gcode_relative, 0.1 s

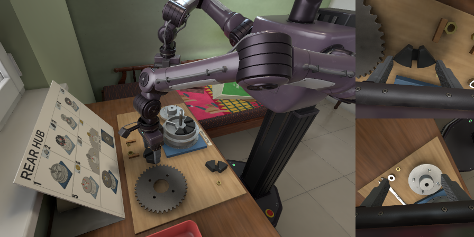R 401 -287 169, 0 0 -100, -88 48 0, 96. L 558 6 41, 0 0 -100, 22 -98 0, 78. Base. Camera 633 459 552, -28 -74 -61, -94 34 2

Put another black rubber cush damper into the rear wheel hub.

T2 G91 G1 X0.0 Y0.0 Z0.0 A0.0 B0.0 C0.0 S64.5
